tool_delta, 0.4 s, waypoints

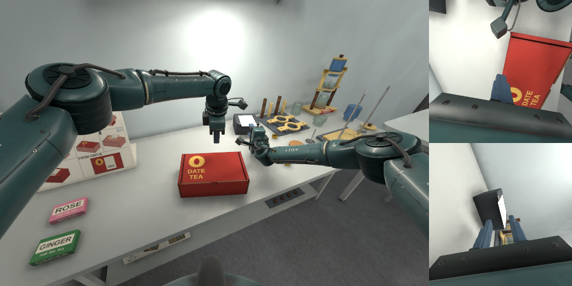R 172 395 630, -5 11 99, -1 -99 11, 36. L 7 333 466, 0 99 15, 2 15 -99, 0. Base. Camera 472, 0 60 80, 100 0 0

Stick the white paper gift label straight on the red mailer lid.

R500505546 L500500500 B500500500
